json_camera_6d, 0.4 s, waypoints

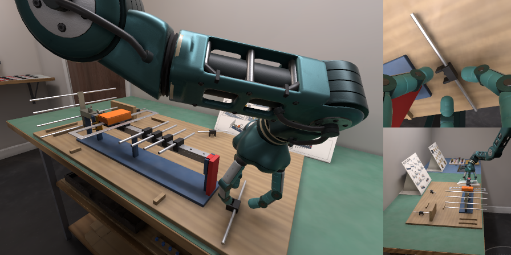R 96 133 378, -23 86 45, 3 47 -88, 42, tips 0 -29 153, 26 15 153, -25 15 152. Base. Camera 315, 5 -92 -38
{"arm": {"position": [0.096, 0.133, 0.378], "rotation": [0.973, 0.189, 0.132, 0.029, 0.469, -0.883], "gripper": 0.042, "thumb": [0.000, -0.029, 0.153], "index": [0.026, 0.015, 0.153], "middle": [-0.025, 0.015, 0.152]}, "base": [0.000, 0.000, 0.000]}

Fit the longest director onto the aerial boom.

{"arm": {"position": [0.095, 0.158, 0.389], "rotation": [0.972, 0.165, 0.166, 0.071, 0.468, -0.881], "gripper": 0.042, "thumb": [0.000, -0.029, 0.152], "index": [0.026, 0.014, 0.153], "middle": [-0.026, 0.014, 0.152]}, "base": [0.000, 0.000, 0.000]}
